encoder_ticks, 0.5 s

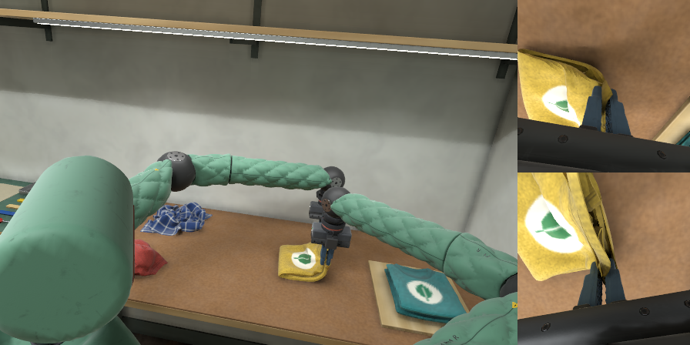R joints 105 37 -102 100 98 -80 38, 806 -108 72, 7 5 -100, 41 -91 -2, 6. L joints 102 12 -104 65 111 -88 -106, 927 -52 73, -12 -3 -99, 40 -92 -2, 7. Torso joints 447. Base. Camera -97 -348 680, 82 45 -35, 50 -86 7
3243,2468,884,3191,3165,1138,2481,6,3211,2185,869,2785,3316,1051,844,7,447,0,0,2048

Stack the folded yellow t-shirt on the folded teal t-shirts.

3277,2447,893,3191,3191,1111,2499,6,3239,2214,881,2811,3333,1033,845,0,448,0,0,2048
